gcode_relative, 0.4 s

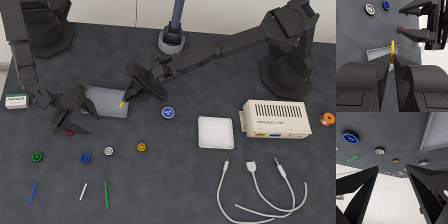R 415 -202 87, 17 74 -65, -97 23 0, 50. L 327 -120 121, 25 -66 -71, -16 -75 64, 3. Camera 695 -54 844, -43 8 -90, -11 98 14

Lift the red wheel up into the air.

T1 G91 G1 X-14.7 Y-86.4 Z2.5 A-0.1 B0.4 C-10.4 S49.8
T2 G91 G1 X-32.0 Y-40.9 Z-18.4 A18.0 B-16.0 C-23.6 S0.0
